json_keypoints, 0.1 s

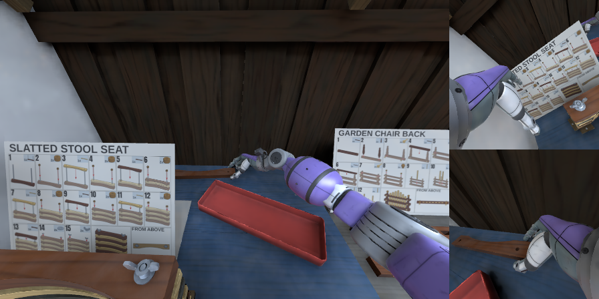R 679 -10 857, -12 73 -67, 99 12 -6, 37, tips 15 11 125, 16 82 126, 6 44 73, -10 40 65. L 298 434 1142, 0 0 -100, -100 0 0, 72, tips 15 12 123, 15 -106 124, 6 -44 74, -10 -40 66. Base. Head 2 33. Camera 189 3 1288, 84 3 -55, 4 -100 0
{"right": {"points": [693.9, -98.4, 936.8, 650.8, -13.7, 858.3, 707.0, -7.0, 855.1], "thumb": [15.0, 11.1, 124.5], "index": [15.5, 81.9, 125.5], "middle": [6.4, 43.8, 73.3], "ring": [-10.1, 40.4, 65.0]}, "left": {"points": [297.6, 433.6, 1261.8, 251.8, 433.5, 1141.7, 343.7, 433.5, 1141.8], "thumb": [15.1, 12.3, 123.0], "index": [15.5, -105.5, 123.8], "middle": [5.9, -43.7, 74.2], "ring": [-9.8, -40.4, 66.3]}, "base": [0.0, 0.0, 0.000], "head": [0.035, 0.577]}

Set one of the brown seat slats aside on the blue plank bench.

{"right": {"points": [693.2, -93.8, 957.8, 650.2, -9.7, 878.6, 706.4, -3.1, 875.4], "thumb": [15.3, 10.5, 124.4], "index": [15.4, 82.4, 125.5], "middle": [6.4, 43.8, 73.7], "ring": [-10.1, 40.2, 65.7]}, "left": {"points": [297.6, 433.6, 1261.8, 251.8, 433.5, 1141.7, 343.6, 433.5, 1141.8], "thumb": [15.0, 12.0, 123.1], "index": [15.7, -105.7, 124.2], "middle": [5.9, -43.7, 74.1], "ring": [-9.7, -40.5, 66.6]}, "base": [-0.2, 0.0, 0.000]}
